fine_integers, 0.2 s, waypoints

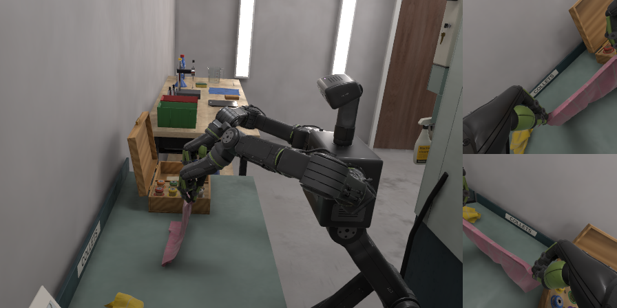R 512 -63 219, 4 24 -97, 99 13 8, 0, tips 15 39 125, 23 46 124, 7 50 125, -10 43 56, -22 42 51. L 509 183 242, 8 0 -100, -98 16 -8, 0, tips 14 -41 126, 23 -44 124, 7 -53 128, -11 -43 56, -22 -41 51. Base. Camera 484 1286 792, -7 -93 -35, -100 5 7
51184,-6316,21869,-19696,-22609,-3191,0,1462,3877,12478,2310,4623,12374,650,4957,12533,-1008,4334,5578,-2193,4194,5098,50881,18254,24177,-19937,23491,-814,0,1431,-4056,12597,2310,-4445,12367,734,-5314,12764,-1051,-4328,5569,-2207,-4146,5054,0,0,0

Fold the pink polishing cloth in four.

49154,-6444,20177,-19797,-22722,-2980,0,1928,7285,10745,1911,3494,11734,427,3366,11601,-1023,4362,5560,-2132,4116,5124,48812,18277,22484,-19949,23510,-779,0,1905,-8021,10723,1862,-3293,11731,361,-3213,11552,-1072,-4350,5555,-2165,-4146,5043,-1,-5,2
